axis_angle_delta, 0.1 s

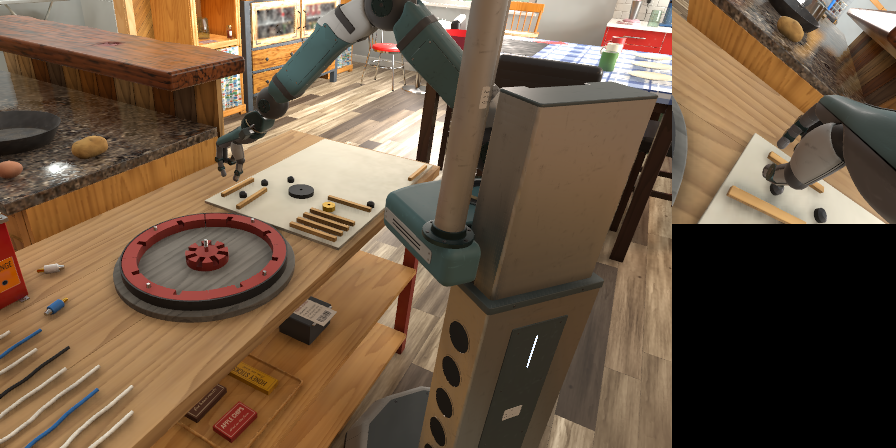R 518 446 94, -3 9 -100, 81 58 2, 14, tips 15 26 125, 16 68 125, 6 44 74. Base. Camera -662 643 617, 80 -34 -49, -37 -93 5

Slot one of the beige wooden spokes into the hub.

position: 5.6 -2.4 -0.4; rotation: -0.87 -0.40 0.30 5.0; gripper: 0.9; thumb: 0.0 0.5 -0.2; index: 0.0 -0.8 -0.2; middle: 0.0 0.0 -0.1
base: 0.0 0.0 0.0
